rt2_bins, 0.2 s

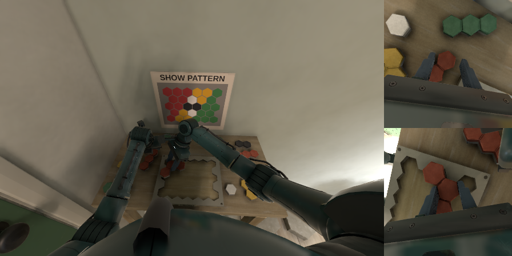R 465 7 57, -13 42 -90, 96 28 0, 39. L 576 93 52, 44 -1 -90, -2 -100 0, 51. Base. Head -11 44. Camera 110 -16 606, 71 -14 -69, -20 -98 0

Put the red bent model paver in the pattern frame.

0 127 128 119 129 127 129 187 128 129 119 128 128 128 138 128 128 128 128 128
